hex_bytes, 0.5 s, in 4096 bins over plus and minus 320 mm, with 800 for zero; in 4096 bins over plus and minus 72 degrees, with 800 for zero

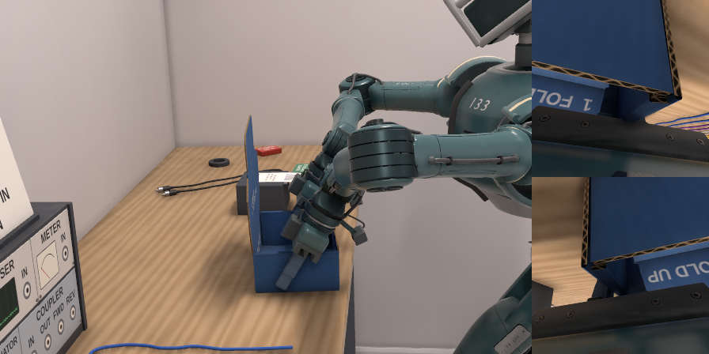R 16 562 1552, -55 84 1, -3 0 -100, 18. L 3 571 1321, -52 86 1, -1 1 -100, 10. Base. Camera 595, -1 28 96, 100 5 0

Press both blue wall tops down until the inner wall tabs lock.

800800800800800800D718128028217FB806805E22800800800
